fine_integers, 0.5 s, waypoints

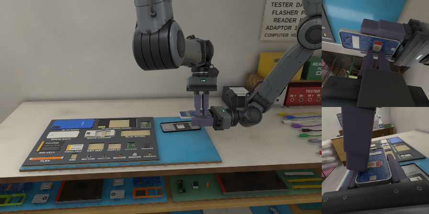R 166 -7 100, 37 93 1, 93 -37 0, 49. L 139 -20 130, -31 13 -94, -37 -93 -1, 14. Base. Camera -499 472 499, 81 -42 -40, -46 -89 1
16589,-695,9971,-14790,-9988,-14857,4919,13932,-2025,13027,-29713,5717,5187,1377,0,0,0

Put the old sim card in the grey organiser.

16586,-714,9965,-14796,-9990,-14855,3520,13944,-2028,13523,-29719,5719,5189,740,0,0,0
